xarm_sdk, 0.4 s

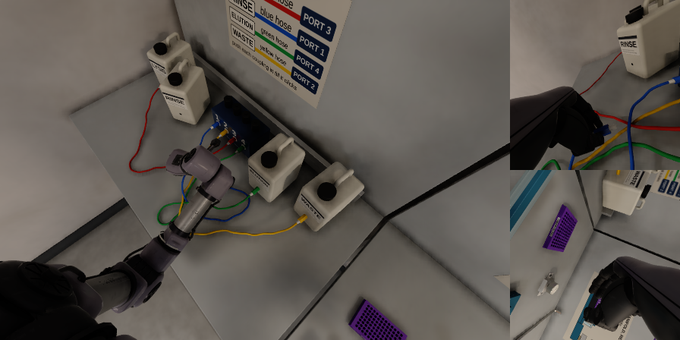R 238 -369 1029, 42 -85 -33, 88 47 -9, 24, tips 15 27 124, 22 66 125, 5 66 125, -11 40 66, -27 38 59. L 389 439 933, 15 9 -98, 19 -98 -6, 8, tips 13 -34 124, 21 -56 126, 5 -56 126, -12 -43 56, -28 -40 51. Base. Head 36 62. Camera 212 38 1621, 38 28 -88, 59 -81 0
right.set_servo_cartesian([238.3, -369.5, 1028.9, -164.6, 70.1, 132.8])
right.set_gripper_position(210)
right.move_thumb(15.2, 27.3, 124.0)
right.move_index(22.2, 66.0, 125.3)
right.move_middle(5.0, 66.0, 125.1)
right.move_ring(-11.3, 40.2, 65.6)
right.move_little(-27.1, 37.7, 59.1)
left.set_servo_cartesian([389.4, 438.9, 932.7, -176.3, -9.5, 10.4])
left.set_gripper_position(68)
left.move_thumb(13.4, -33.6, 124.4)
left.move_index(21.2, -56.3, 126.1)
left.move_middle(5.0, -56.4, 125.5)
left.move_ring(-11.8, -43.0, 55.6)
left.move_little(-27.7, -40.1, 50.6)
base.move(0.0, 0.0, 0.0)
head.move(36.0, 62.1)

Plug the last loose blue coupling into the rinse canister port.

right.set_servo_cartesian([237.9, -369.6, 1028.8, -164.5, 70.1, 132.8])
right.move_index(22.1, 65.7, 125.3)
right.move_middle(5.0, 65.9, 124.9)
right.move_ring(-11.4, 40.2, 65.7)
right.move_little(-27.1, 37.7, 59.0)
left.set_servo_cartesian([421.0, 524.3, 939.5, -177.4, -9.5, 14.0])
left.set_gripper_position(0)
left.move_thumb(19.4, -71.6, 105.4)
left.move_index(19.2, -34.2, 116.1)
left.move_middle(5.0, -37.3, 114.7)
left.move_ring(-11.6, -43.3, 55.6)
left.move_little(-27.4, -39.7, 50.7)
head.move(35.9, 62.1)
